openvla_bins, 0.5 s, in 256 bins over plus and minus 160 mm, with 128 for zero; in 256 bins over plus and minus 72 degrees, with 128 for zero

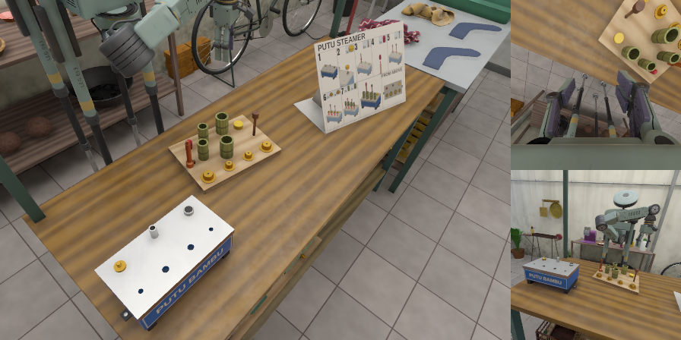R -92 -380 1035, -6 67 74, -27 70 -66, 69. Base. Camera 781, 7 -66 -75

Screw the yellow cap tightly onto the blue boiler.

147 213 150 131 105 103 120 128 128 128
